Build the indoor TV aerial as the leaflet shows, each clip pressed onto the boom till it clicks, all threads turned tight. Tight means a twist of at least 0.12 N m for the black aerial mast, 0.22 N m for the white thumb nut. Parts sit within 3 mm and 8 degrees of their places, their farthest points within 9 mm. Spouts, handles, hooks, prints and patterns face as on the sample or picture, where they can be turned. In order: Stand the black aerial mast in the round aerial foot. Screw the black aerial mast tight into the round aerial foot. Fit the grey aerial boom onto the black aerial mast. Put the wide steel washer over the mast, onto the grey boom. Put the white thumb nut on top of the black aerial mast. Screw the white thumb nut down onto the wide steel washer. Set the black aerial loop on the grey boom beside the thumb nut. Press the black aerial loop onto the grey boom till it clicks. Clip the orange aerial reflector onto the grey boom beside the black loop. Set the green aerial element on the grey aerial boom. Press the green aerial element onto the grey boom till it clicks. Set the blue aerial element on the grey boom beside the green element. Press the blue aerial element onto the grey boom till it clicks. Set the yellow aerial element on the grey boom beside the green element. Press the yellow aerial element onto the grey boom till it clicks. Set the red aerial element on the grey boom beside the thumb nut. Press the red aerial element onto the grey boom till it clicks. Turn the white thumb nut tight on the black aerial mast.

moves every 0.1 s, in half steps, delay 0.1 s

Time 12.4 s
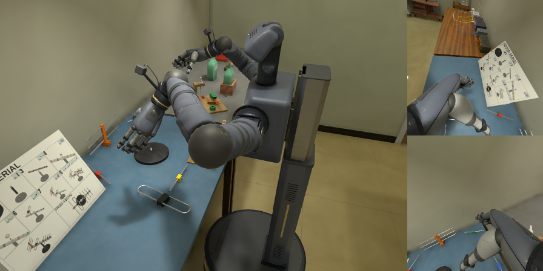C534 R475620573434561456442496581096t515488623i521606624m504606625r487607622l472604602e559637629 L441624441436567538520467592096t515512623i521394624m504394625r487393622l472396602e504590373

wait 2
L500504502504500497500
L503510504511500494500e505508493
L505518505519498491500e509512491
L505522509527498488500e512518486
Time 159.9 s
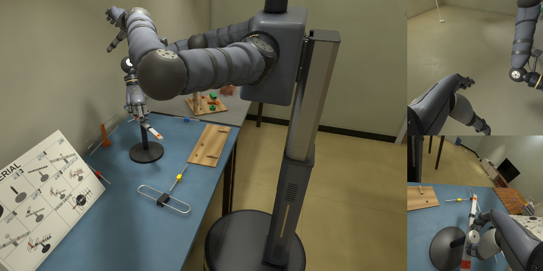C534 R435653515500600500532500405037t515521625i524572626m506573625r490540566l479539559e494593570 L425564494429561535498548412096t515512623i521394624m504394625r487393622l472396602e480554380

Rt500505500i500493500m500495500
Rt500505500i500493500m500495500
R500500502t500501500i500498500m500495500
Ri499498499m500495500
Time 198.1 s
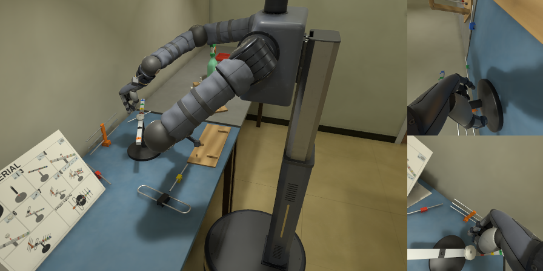C534 R425644515500600499404500528000t516549618i527551626m505539620r490542560l479540555e494585576 L447687516426568498505503400047t515496624i515411625m506457574r491460566l479461560e469617423

Rt494469506i500527503m497499489r500499501l500500501
Rt493454505i495542500m499495471r500500502l500500502
Rt494449503i493542496m499503459
Rt499463498m500505470r500500502l500500502
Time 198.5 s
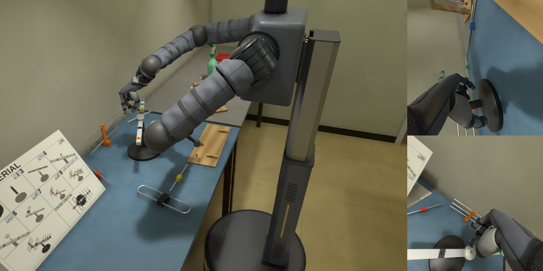C534 R425644515500600499404500528015t513526623i527575630m503537608r490541561l479540556e494585576 L448687516426568498505503400047t515496624i515411625m506457574r491460566l479461560e469617423

Rt503482498i496516496m501506486r500500502l500500502
Rt503490499i496509497m501503496
Rt502496500i496506498m501502497r500500502
Ri496502499m501502497l500499501
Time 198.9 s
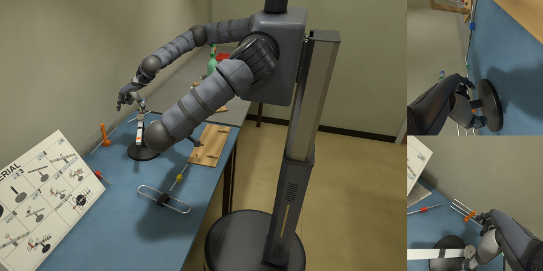C534 R425644515500600499404500528068t513490622i520605625m504542578r490541564l478540558e494585576 L447687516426568498505503400047t515496624i515411625m506457574r491460566l479461560e469617423

Rm501501498
Rt501501501i499500500r500499501
Rl501500501
Rm501500500
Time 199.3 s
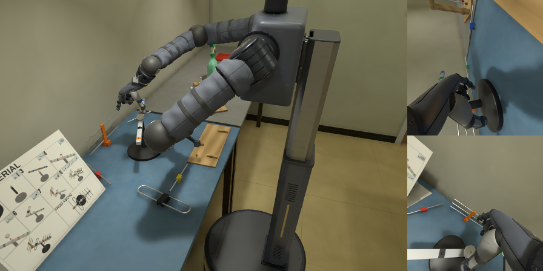C534 R425644515500600499404500528072t514488622i516606624m505544575r490541566l478539559e494585576 L447687516426568498505503400047t515496624i515411625m506457574r491460566l479461560e469617423

Rt501500501i499499500m501500499
Rt501499500
R502500502496502503500t501514502i499492502 L496504503
R507500503491508505500t500513502i499484502 L489508508498500500500
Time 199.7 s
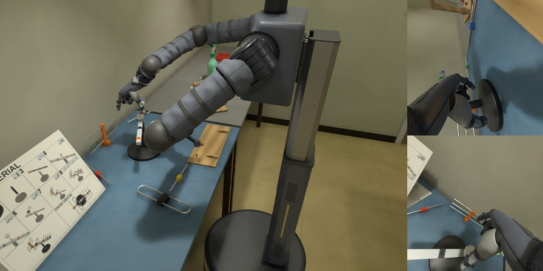C534 R425644515499600499404500528071t515488623i515605624m506544574r490540566l479539560e494585576 L447687516426568498505503400047t515496624i515411625m506457574r491460566l479461560e469617423

R511502506483512511500t500514501i500483501 L484512513498500498500
R514504510476514514500 L482512515498500498500e493498521
R516506514472516516500i500490500 L482514513e493498521
R516506512472516516500i500490500 L484514513498500500500
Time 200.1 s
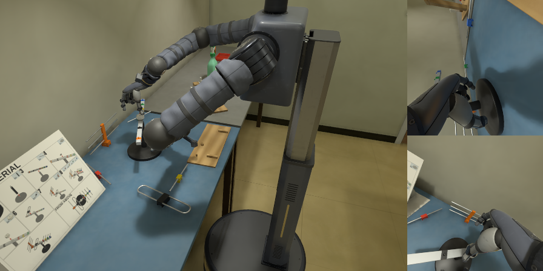C534 R427645516490598485407496537046t515504627i515587625m506544574r490540566l479539560e497588581 L444690519427568497505501400047t515496624i515411625m506457574r491460566l479461560e468617426

R516506510474516516500t500501498i500495500 L489510510
R516504510474516516500t500508499i500496500 L494504503
R516506510474518516500t500511500i500498500e533532529 L498500500
R516506510472518516500t500506500i500499500e534532527
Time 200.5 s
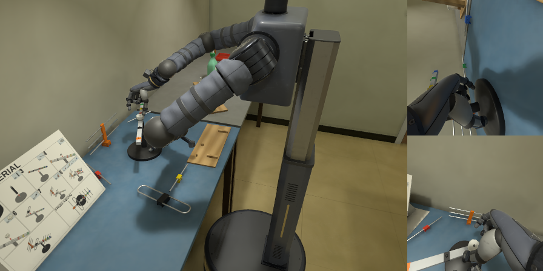C534 R430646518476592468413494549038t515508624i515579625m506544574r490540566l479539560e504596589 L442691520427568497505500400047t515496624i515411625m506457574r491460566l479461560e468617429

R516506510472516516500t500509499i501487498m500500499r500500499l500500499
R516506512474516516500t500501500i500499500m500500501r499500500l500499500
R516508510474516516500t500505500i500494500m500500501
R516508510474516516500t500500501i499506501m500500501r500500501
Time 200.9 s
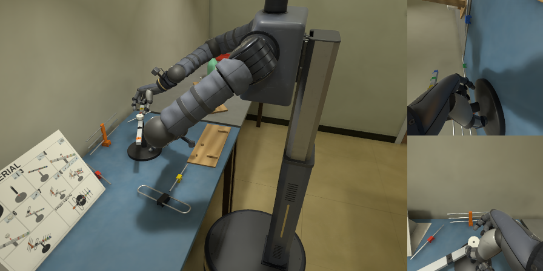C534 R432647520461580455421495561027t515516624i516573625m506543574r490540566l479539559e512604595 L442691520427568497505501400047t515496624i515411625m506457574r491460566l479461560e468617429

R513508508474516514500t500501500
R513506506478514513500e529530506
R511504506483512511500
R509504503487508508500
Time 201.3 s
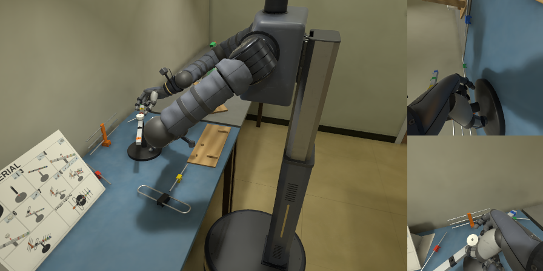C534 R435647521448567447428499569028t515517624i515577626m506543575r490540566l479539560e520612597 L442691520427568497505501400047t515496624i515411625m506457574r491460566l479461560e468617429

R504502501491506505500
hold
hold
hold
R498510498500498500500 L500506500498498500500
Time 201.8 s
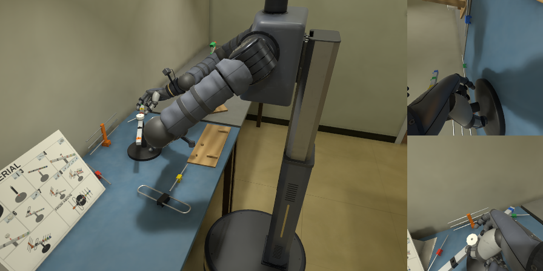C534 R435648521444562446431500572028t515517624i515577626m506543575r490540566l479539560e523615597 L442691520427568497505501400047t515496624i515411625m506457574r491460566l479461560e468617429

R495518497 L502514500
R495522495498498500500 L502516500
R493522495 L500514498
R493522495500498502500 L499518496
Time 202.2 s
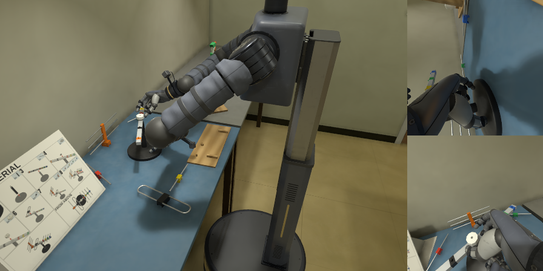C534 R434651521444562444430501571028t515517624i515577626m506543575r490540566l479539560e523616596 L442693520427568496506500400047t514496624i515411625m506457574r491460566l479461560e469618430

R493520495t500504500i500495500 L497522494498500498500i501500500
R494514499t500505500i500494500 L497526492
Rt500505500i500494500 L497530492t505499500
Rt500504500i500494500 L495532491i504500501
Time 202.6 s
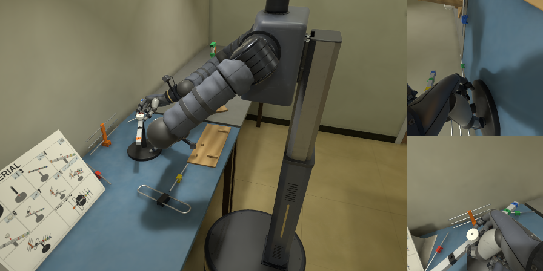C534 R434654520444561444429500571024t515519624i515574626m506543574r490540566l479539560e524618594 L443694520426567496506500400048t511496624i512411625m506457574r491460566l479461560e470619430

Rt500504500i500494500 L495534491t507499501i505500501
Rt500504500i500499500 Lt509498501i506500501
Rt500504500i500499499 Lt510498501
Rt499504500 Lt511498501i507500501
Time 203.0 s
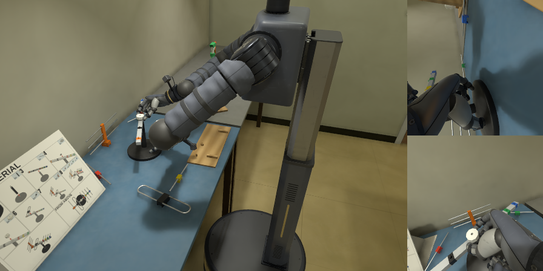C534 R434654520444561444429499571018t515524624i515571626m506543574r490540566l479539560e524618594 L443694520425566496507501400048t510496624i512411625m506457574r491460566l479461560e470620430

Rt500504500 Lt512498501
Rt500504500i500499500 Lt513498501i508499501
Rt500505500i500499500 Lt514497501i509500501
R494504501500508498500t501514496i502484497m500500498r500500498l500501499e493500493 Lt515497501
R494504501500518498500t503529488i505468489m500500497r500500497l501500497 Lt516497501i510500501
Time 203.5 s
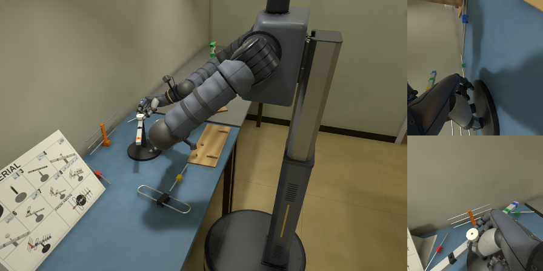C534 R434654520444561444429500571014t515529625i515573626m506543575r490540566l479539560e524618594 L443694520425566496506501400048t510496624i512411625m506457574r491460566l479461560e470620430

R494502499500522500500t505540478i507457479m500500497 Lt516497501
R494502499500520500500t505540479m500500497r500500497l501500497 Li511500501
R494502501500520500500i505457478m500500497r500500497l501500497 Lt515496501
R494502501500518500500t507539480m500500497 L497536490
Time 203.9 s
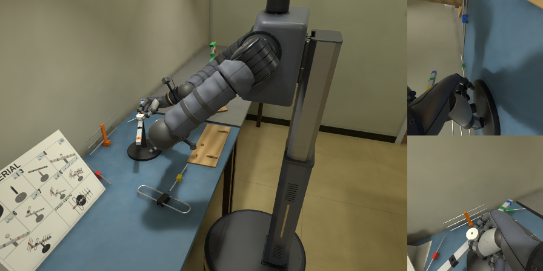C534 R434654519437561452439500580010t514532623i516571626m506544571r490540563l479539557e522621589 L442694520425566496506501400048t512496624i514411625m506457574r491460566l479461560e470620430

R494504503500512500500m500500497r500500497l500500498
Rt508538481m500500497r500500497l500500498 Lt514496501i510500502
hold
Rt509537481m500500497r500501498l500501498
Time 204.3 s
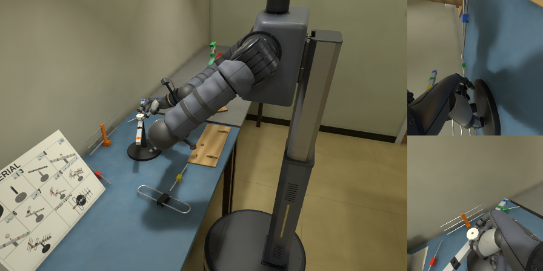C534 R434654519433561457446500584010t513533623i516571626m506544567r491540560l479539554e522623586 L442694520425566496507501400047t512496624i514411625m506457574r491460566l479461560e470620430

R493504505500504498500 Lt514496500
R494504503500514498500 L497538490
R494504503500524500500m500501498r499501499l500501499e489510467
R494504501502528500500 Li510500500
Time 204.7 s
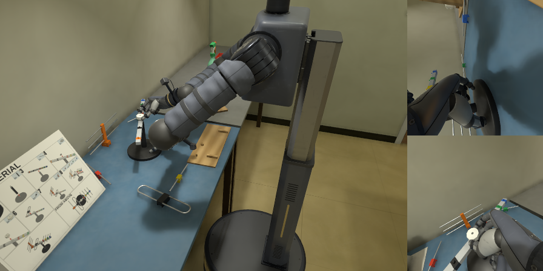C534 R434654519432561459449501586010t513533623i516571626m506544565r491541558l479540552e521624584 L442694520425566496506502400047t512496624i514411626m506457574r491460566l479461560e470620430

R496504501502528500500 Lt513496500
R494504503500520500500t511537481i506457479r500501499l500501499 Li510501500
hold
hold
